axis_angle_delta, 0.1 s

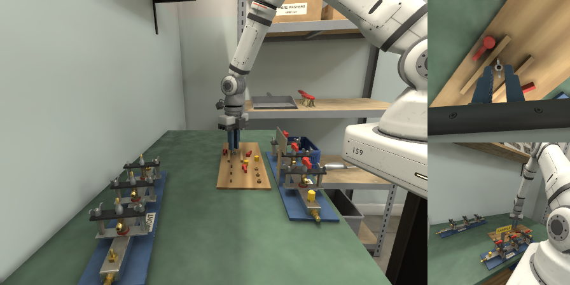R 377 -381 42, 0 0 -100, -91 -42 0, 15. Base. Camera 643 373 320, -23 -92 -31, -97 25 -3

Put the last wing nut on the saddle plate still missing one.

position: 0.0 0.0 -0.8
base: 0.0 0.0 0.0
